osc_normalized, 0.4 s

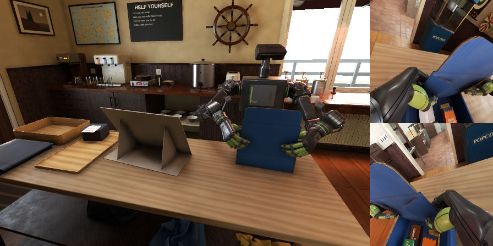R 645 -84 134, -10 87 -49, 97 -4 -26, 9, tips 15 35 123, 21 57 124, 4 60 124, -13 64 121, -28 62 109. L 651 66 135, -16 -86 -49, -97 4 25, 9, tips 15 -32 123, 21 -54 123, 4 -58 124, -13 -59 121, -28 -59 109. Base. Camera 1460 -116 518, -89 -29 -36, -30 95 -1

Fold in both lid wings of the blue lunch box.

[0.000, 0.000, 0.000, 0.000, 0.000, 0.000, 1.00, 0.000, 0.000, 0.000, 0.001, -0.017, -0.005, -0.001, -0.014, -0.001, 0.000, 0.000, 0.000, 0.000, 0.000, 0.000, 0.000, 0.000, 0.000, 0.000, 0.000, 0.000, 1.00, 0.002, -0.054, -0.020, -0.005, 0.039, -0.011, 0.000, 0.020, -0.003, 0.005, 0.012, -0.003, 0.002, 0.006, 0.000, 0.000, 0.000, 0.000]
